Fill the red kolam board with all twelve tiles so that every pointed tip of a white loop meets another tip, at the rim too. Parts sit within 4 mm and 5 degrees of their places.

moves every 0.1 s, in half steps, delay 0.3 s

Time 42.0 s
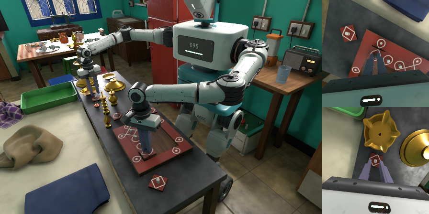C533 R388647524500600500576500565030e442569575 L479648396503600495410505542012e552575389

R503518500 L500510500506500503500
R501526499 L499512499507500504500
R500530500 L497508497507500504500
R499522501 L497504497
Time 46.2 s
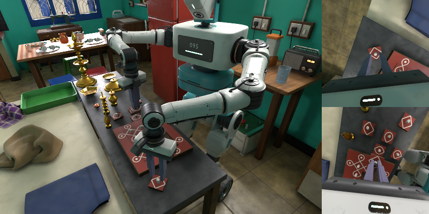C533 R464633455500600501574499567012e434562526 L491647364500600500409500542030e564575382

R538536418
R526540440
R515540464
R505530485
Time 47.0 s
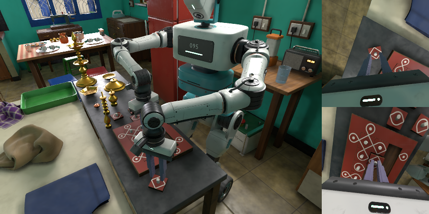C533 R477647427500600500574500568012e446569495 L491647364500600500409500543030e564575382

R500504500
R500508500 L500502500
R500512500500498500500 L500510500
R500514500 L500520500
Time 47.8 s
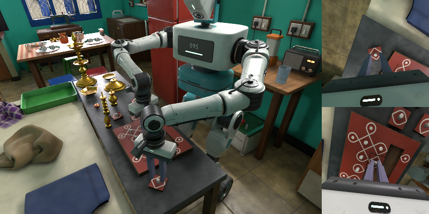C533 R477650427500600500572500569012e446570495 L491650364500600500409500543030e564576382

hold
hold
R497502500500500500518 L499500499500500500479
hold
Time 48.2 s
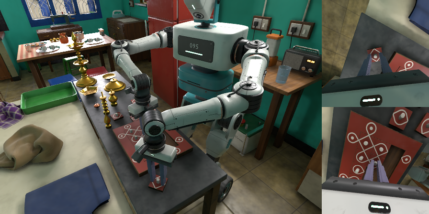C533 R477651428500600500573500569012e446571495 L491654364500600500409500542030e563578383

L500500500
hold
R499500501
hold
R500496500 L500498500
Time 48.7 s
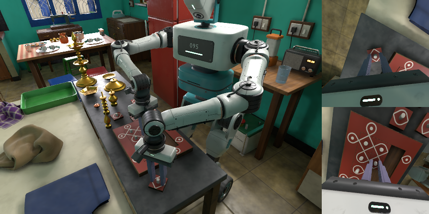C533 R476651428500600500573500569029e446572495 L491654364500600500409500543020e563578383

R500484500 L500484500500500500497
R497472503 L498470504500502500497
R482468519 L496460525500512500497
R463472537 L495460551500522500505
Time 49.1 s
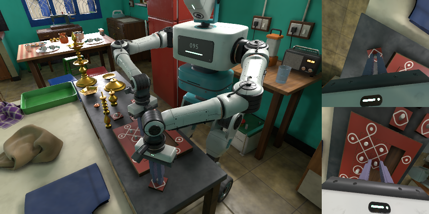C533 R476650428500600500573500569030e446571496 L491653364500600500409500543012e563578382

R444482555 L490466575500530500500
R435488566 L488478590501532499500
R431492570 L487486597501532499500
R431494570 L488490599501534499500
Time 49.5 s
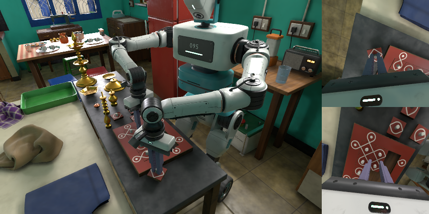C533 R469644435500600499573500569030e441568504 L490645374500600499417500555012e565574381

R431496570 L488494599503534500500
R430498571 L488498596501532501500
R430500571e490492575 L488502593500530500500
R431500570 L489508584501528499500
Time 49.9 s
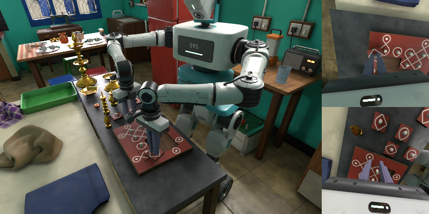C533 R456643448500600499572500569030e435567518 L487643392500600499431501572012e562573383

R434502564 L492514565501524499500
R441508560 L494520544500518500500
R454516548 L498518521501510501500
R468522533 L500514506
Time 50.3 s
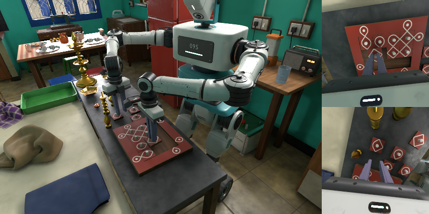C533 R440643463500600499573500569030e433566536 L485643411500600500448500586012e556574386

R484520515
R496512504
R500506500
hold
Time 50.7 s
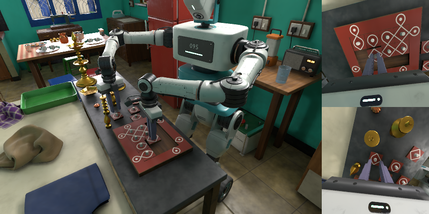C533 R431647473501600500572500569030e433568547 L484647415500600500454500589012e554576387

hold
hold
L500504500
R500502500 L500508500
R500510500 L500512500500502500500
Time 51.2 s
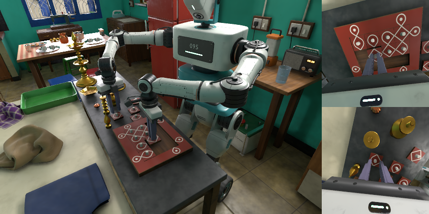C533 R431647473500600500573500569030e433569547 L484647415500600500454500589012e554576387

R500520500 L500514500
R500526500 L497514500
R500528500 L496510501
R500522500 L496506501
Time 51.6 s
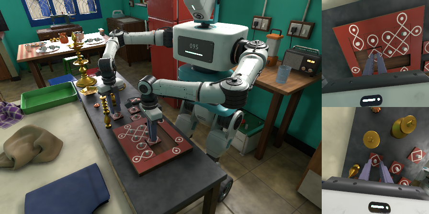C533 R431649473500600500573500569030e433569547 L485649415500600500455500589012e554577387

R500512500 L499504501
hold
hold
hold
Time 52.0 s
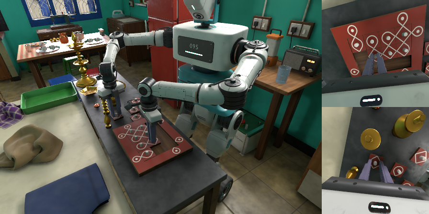C533 R431654473500600500573500569030e433571546 L484651415500600500455500589012e554578388

R500500500500500500479 L500500500500500500518
hold
hold
hold
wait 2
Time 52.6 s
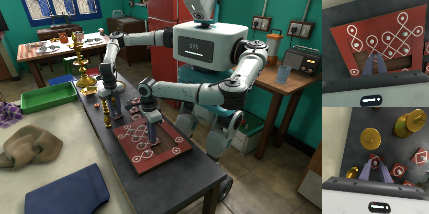C533 R431654473500600500573500569029e433571546 L484651416500600500455500589024e554578388

R500490500500500500497 L500490500
R501474499500498500497 L503472500
R510462488499488501497 L521458499
R527460467499476501497 L552452498
R541468451501468501505e497482453 L581452493
